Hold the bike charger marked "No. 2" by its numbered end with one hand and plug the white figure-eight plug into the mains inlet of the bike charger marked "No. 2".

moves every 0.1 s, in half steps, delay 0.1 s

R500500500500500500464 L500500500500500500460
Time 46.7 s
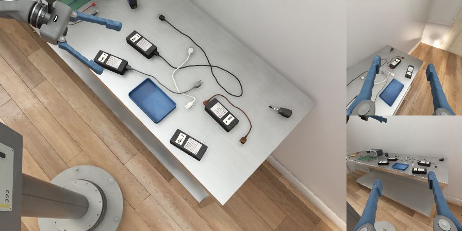C569 R461707236529518594596490473124e382754170 L465658359590537475470508405124e351668427

R509504511502502504500 L509510501498498503460
R521510529505504511500 L519526504497492508460
R538520554508508520500 L537550507492488514500
R550528575512510528500 L550566509491482520500
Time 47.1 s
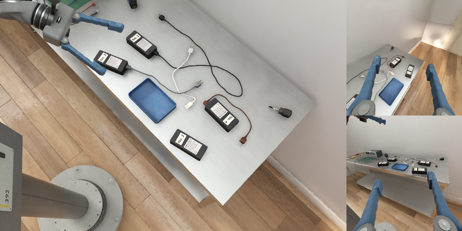C569 R463708239529518594596494472113e383754171 L467661360589539477472506404119e353669428

R560532589513514534500e543530557 L561580511487478525460
R566536598511518537500e549530566 L566588510488476528460
R566536601507520539500e556526566 L568592511486474530460
R565536602501522540500e560520564 L566590510488476531460
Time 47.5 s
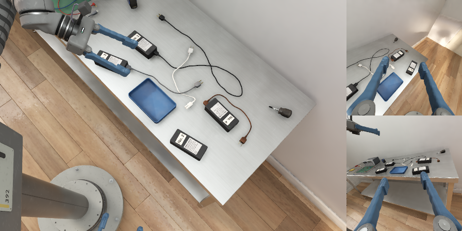C569 R473714254533518593592516464088e390759180 L478675361585551484484495401075e370677428

R561534597498526540500e565514563 L564588511488476531471
R558532595495528538500e569510561 L562584509491476530500
R554530590491528537500e575504560 L559580510491476530500
R549530586487528535500e584494552 L556578508492478529500
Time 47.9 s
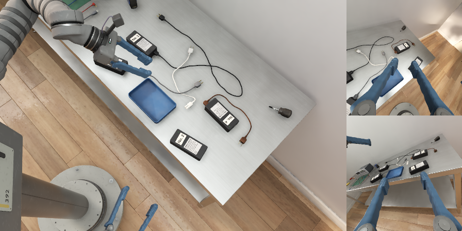C569 R484720271541527587580536452088e401762191 L489690363575565491500486401034e387683426

R543526577487528532500e589484531 L550570509493480527500
R536520567486526527500e599462482 L543562506494482523500
R532516559488524524500e629416410 L538552505496484519500
R524512546490520517500e641382377 L529540504497488515500
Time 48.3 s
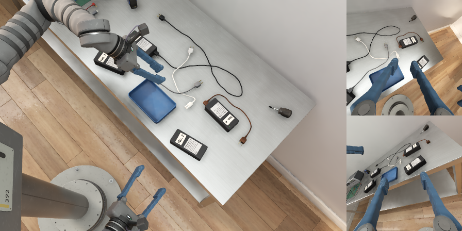C569 R491724285547542578563545437088e416759197 L498702365565576496515483403034e400686421

R515512530492514514500e627368379 L520528502498492510500
R509508521495510511500e608366405 L515520503497494508500
R508506520494508508500e602358425 L512518501498494506500
R510508517494508508500e597344439 L513518502500494507500
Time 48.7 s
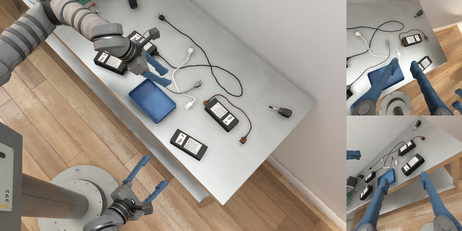C569 R494726292550550571553547429088e439739178 L502707365559580498521482404034e406687418

R508508520496508509500e594330456 L510518502500494507500
R511508512495508511500e587316471 L513516502498496506500
R512508514494510513500e581312496 L515518503497494508500
R518510513491514513500e571330521 L518522503498494510500
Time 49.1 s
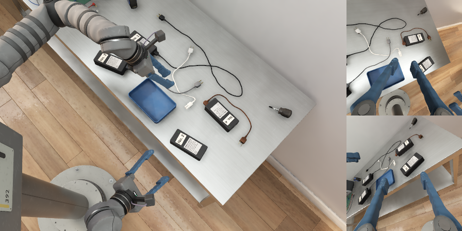C569 R496727295552554567547547425088e456711170 L504711365556583499525483405034e409688417

R519512518491516513500e558384543 L518526503498492510500
R517510524491516513500 L520528502498492510500
R517512532488518516500 L522532503498490513500
R520512544485524518500 L529540504497488518500
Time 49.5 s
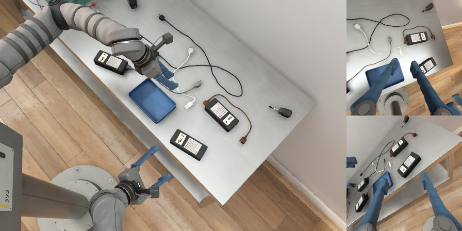C569 R499729299553561559536546419088e467689176 L507715366550586501530483406034e413688414

R522514552479530522500 L535548505496484519500
R522514555479534522500 L535550505496484519500
R521514554479536522500e536446636 L535550505498484520500e545488468
R519514553479538522500e526434636 L534548504498484520500e545482468
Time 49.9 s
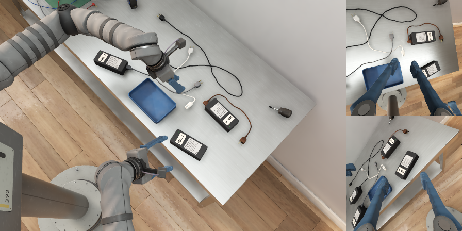C569 R503732308553573542515540410088e475684194 L513723367539592503541485410034e420689409

R518512552478538521500e516426636 L535546505498484520500
R517512549479538519500e503430634 L534544504496484519500
R517510546480538518500e494446630 L532544503496486519500
R517508546481538516500 L529542504499486519500
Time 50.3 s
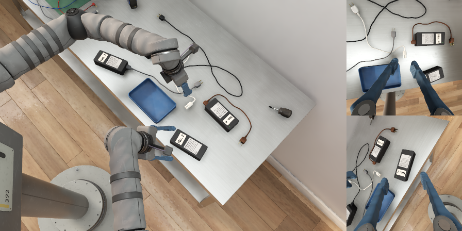C569 R506734317550584520489529405088e478672218 L519732367527596504551489414034e428686403

R514508546481538516500 L529542504499486519500
R513508544480538515500 L529540504500486517500e543488452
R511512540480536515500 L528544502498486516500e542488451
R512518538482534515500 L527546504500488514500
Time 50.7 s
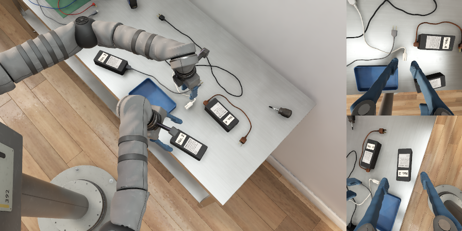C569 R509736324544590498464515408088e475667240 L524739368514599504559495419034e436686394

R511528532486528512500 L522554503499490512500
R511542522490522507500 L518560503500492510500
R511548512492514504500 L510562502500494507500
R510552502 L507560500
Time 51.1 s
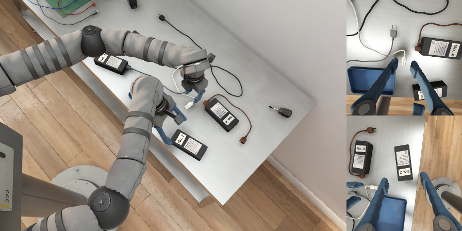C569 R510741330535592483449504414088e468669259 L528749369506600504564499423034e442686386

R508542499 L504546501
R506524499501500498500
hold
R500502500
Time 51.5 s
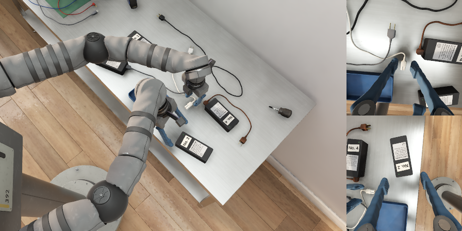C569 R512748330534592481447502415088e467674263 L529756369505600504564500423034e444690382

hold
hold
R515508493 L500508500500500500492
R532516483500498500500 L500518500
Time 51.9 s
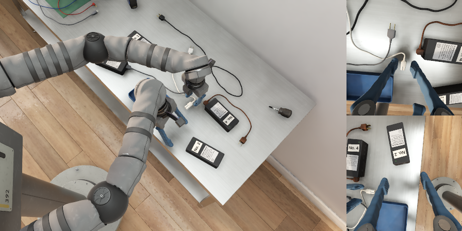C569 R512748330535592481447503415088e467675262 L529756369505600504564500423034e444690383

R551528473 L500528500500498500500
R560534467500496500500 L500532500
R560540467500496500500 L500532500501498498500
R556542469 L500532500
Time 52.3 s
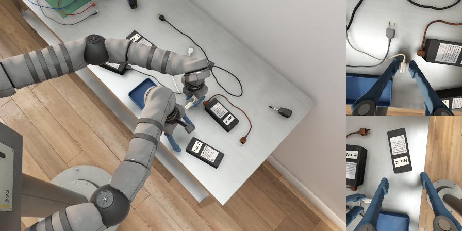C569 R520753325534592482448502414088e468678261 L529761369505600504565500424026e444692382

R543542477 L500526500
R532540483501498498500 L500522500
R521534491 L500516500
R512526494 L500510500
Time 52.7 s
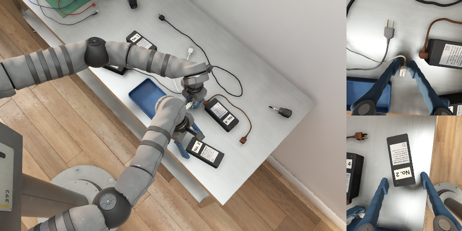C569 R528760321535592482449502414088e468683260 L529765369506600505565500424026e443695382

R507516497
hold
hold
R500500500500500500460 L500504500500500500490
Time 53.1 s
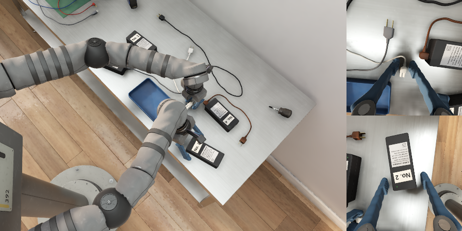C569 R529763320535592483450503414088e468685260 L529766369506600505565500424026e443695381

R500500500500500500460 L500504500500500500490
R500500500500500500460 L500504500500500500490
R500500500500500500460
R500500500500500500460 L500502500500500500482
R500500500500500500490
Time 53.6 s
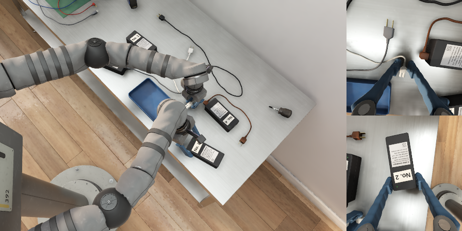C569 R529763320535592483450503414059e468685260 L529766369506600505565500424018e443695381

R500500500500500500490
R500500500500500500490
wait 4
R499500502500492500500 L500494500
R495500504500484500500 L500488500500498500500
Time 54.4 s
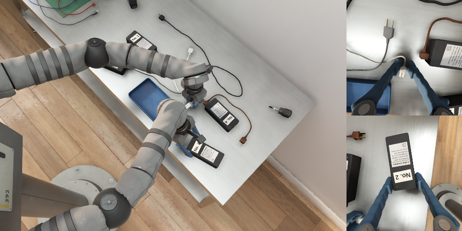C569 R529763320535592483450503414059e468685260 L529766369506600505565500424016e443695381

R491500506500474500500 L502482501500496500500
R487500505500466500500 L502480501500494500500
R485500507500460500500 L503484500499492502500
R485500507500458500500 L501490498500490503500
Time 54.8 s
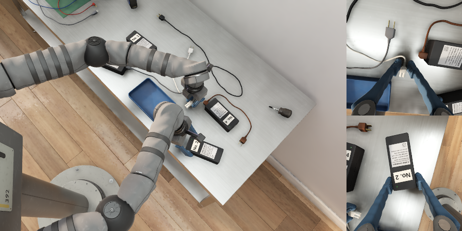C569 R527763321538592489465503406059e470684255 L529763369506600505567500426016e443694382

R485500507500458500500 L501496498500488503500
R484500508500456500500 L501498498502486501500
R483500507500456500500 L501498498500484500500
R483500507500456500500 L501500498500484500500
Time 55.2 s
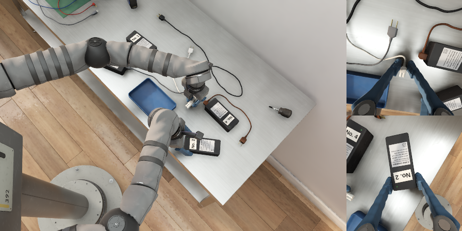C569 R525763323539592499490503400059e473684247 L529762369504600506572501431016e444693380

R483500507500456500500 L501500498502484501500
R483500507500456500500 L501502498502486501500
R483500507500458500500 L504500498502486501500
R483500507500458500500 L503500500499486502500
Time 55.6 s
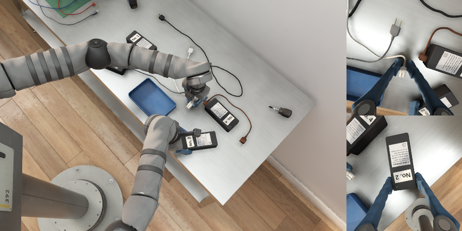C569 R521763324538592509518503402059e475683240 L529762368503600506579502438016e445693379

R483500507500458500500 L503500500499484502500e508490489
R483500507500456500500 L501500498500484503500
R483500507500456500500 L501500498502484501500
R483500507500456500500 L501502498502486501500
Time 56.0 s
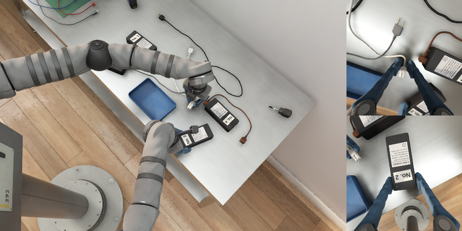C569 R518763325534592519543503410059e477684235 L530762368501600507584503446016e447692377

R483500507500456500500 L501502498500488500500
R483500507500456500500 L501502498500490500500
R483500507500456500500 L501502496500492500500
R483500507500458500500 L499500494
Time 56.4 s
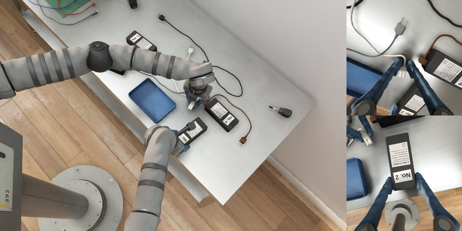C569 R515763326528592527565503424059e477684230 L530763368500600507588503452016e447692375

R483500507500458500500 L496502495
R484500506500462500500 L496502495
R485500504500466500500
R488500504500474500500
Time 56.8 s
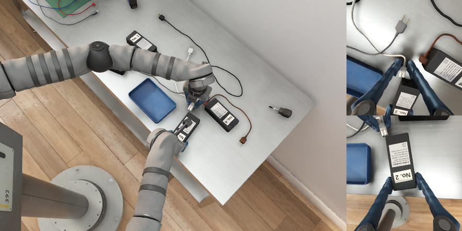C569 R512763328520592533582503443059e477685227 L530763367500600507589503454016e447692375

R493500503500484500500 L500500497
hold
hold
hold
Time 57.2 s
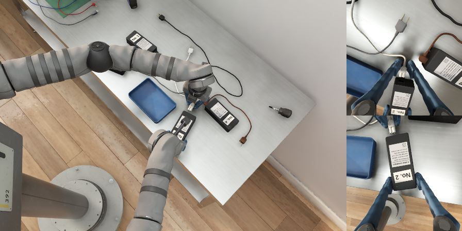C569 R511763328517592535587503451059e477685227 L530763367500600507589503454016e447692375

L498500496
L496500492499500502500
L493500490
L492500487
L492500487
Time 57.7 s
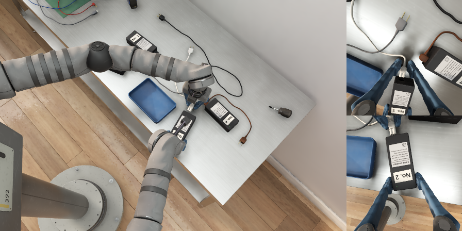C569 R511763328517592535587503451059e477685227 L529763366500600507589503454016e447692376

L494500488
L494500491
L495500494
L495500494
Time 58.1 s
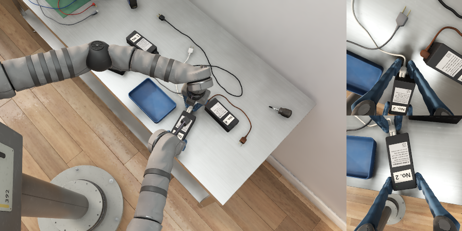C569 R511763328517592535587503451059e477685227 L528763363500600507588503454016e446693377

L497500493
L497500493
hold
L496500495
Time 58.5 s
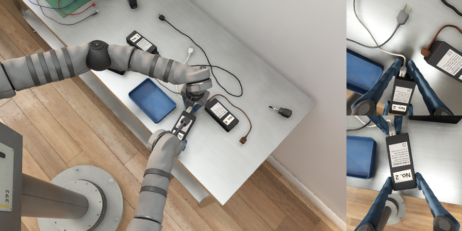C569 R511763328517592535587503451059e477685227 L527763363500600507589503454016e446693377

hold
hold
L498500496499500502500
hold
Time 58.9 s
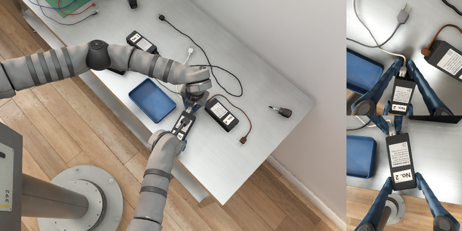C569 R511763328517592535587503451059e477685227 L527763363500600507589503454016e446693378

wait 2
L497500493
R502500504 L497500490
R504500505 L495500487
R504500508 L493500485
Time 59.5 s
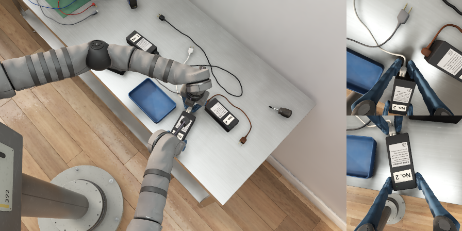C569 R511763328517592535587503451059e478685226 L527763362500600507589503454016e446693377

R506500509 L492500484
R505500511 L493500483
R506500512 L493500483
L492502480
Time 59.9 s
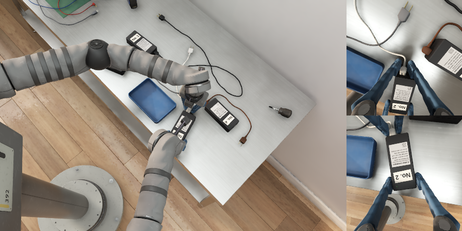C569 R511763328516592535587503451059e477685227 L526763362500600507589503454016e445693378

R508500513 L489502478
L488502475
R508500516 L487502474
R510500517501502498500 L486502471
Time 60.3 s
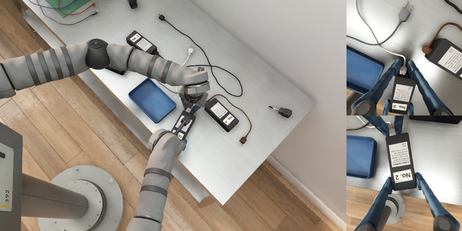C569 R511763328516592535588503452059e477685227 L526763361501600508589503454016e445693379

R511500520 L486502468
L486502468
R512500521 L487502466
R512500521 L485502465
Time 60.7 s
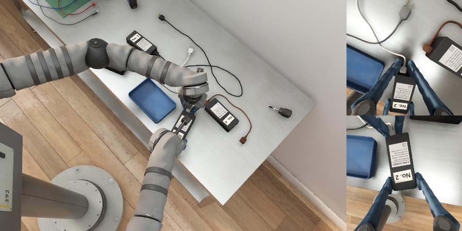C569 R511763329515593534588503452059e477685228 L525763361501600509589503454016e445693379

R500500500500500500500 L500500500500500500500
R500500500501502498500 L501502498498500503500
hold
hold
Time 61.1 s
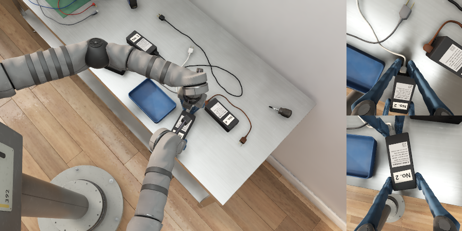C569 R511763328515593534588503452059e477685228 L525763360501600508589503454016e445693379

hold
hold
L501500498499500502511
R502500501502502497500 L504500498
hold
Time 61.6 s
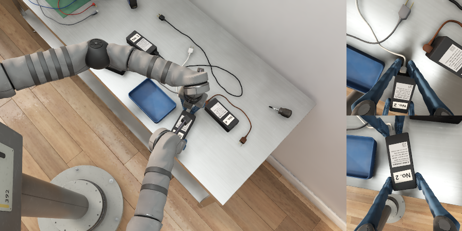C569 R511763329516593534587503452059e477685228 L526763360500600507589503454016e445693379

L501500498499500502500
hold
L500492503
L504478508
